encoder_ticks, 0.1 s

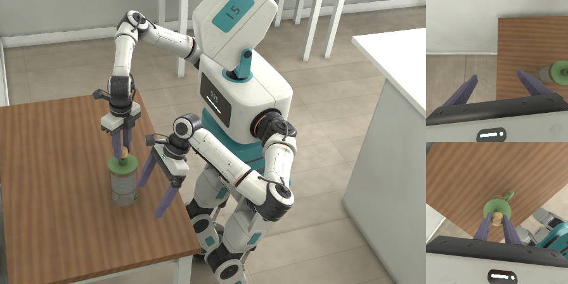R joints 121 12 -109 83 -59 82 129, 462 -22 1042, 1 1 -100, -90 -43 -1, 33. L joints 101 56 -74 116 -94 98 59, 477 241 1090, 41 0 -91, 0 -100 0, 116. Torso joints 351. Base. Camera 892 1199 2244, -40 -63 -66, -88 47 8
3422,2182,806,2996,1382,2986,3512,33,3201,2681,1211,3370,979,3168,2722,116,351,0,0,2048

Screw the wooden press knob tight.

3420,2181,806,2993,1385,2991,3510,48,3202,2681,1212,3370,980,3169,2722,116,350,0,0,2048
